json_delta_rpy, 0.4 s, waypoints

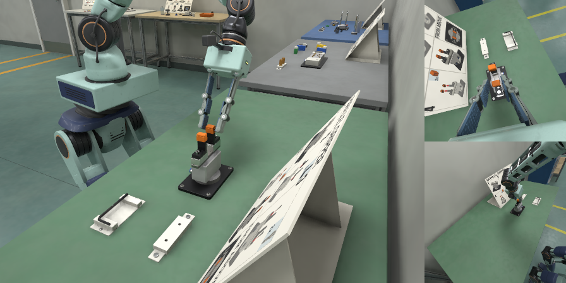R 523 -71 149, 9 -54 -84, -99 -17 1, 33. Base. Camera 919 -599 455, -53 70 -48, 80 60 0

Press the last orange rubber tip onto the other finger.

{"arm": {"position": {"x": -1.6, "y": 5.5, "z": 17.9}, "rotation": {"roll": 0.0, "pitch": 0.1, "yaw": 0.0}}, "base": {"forward": 0.0, "left": 0.1, "turn_left": 0.0}}
